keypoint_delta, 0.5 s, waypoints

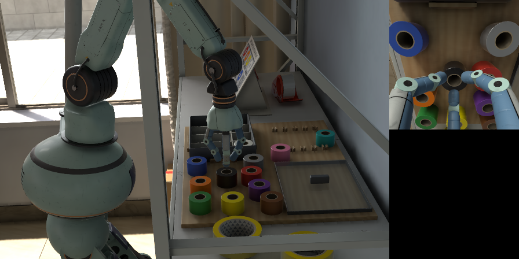R 49 654 1351, 0 100 0, 87 0 -50, 27, tips 0 -21 146, 19 10 147, -19 10 147. Base. Camera 736, -2 39 92, 100 5 0

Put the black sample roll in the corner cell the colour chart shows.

R500530509504501499496501503t500501500i500500500m501500500 B500500500
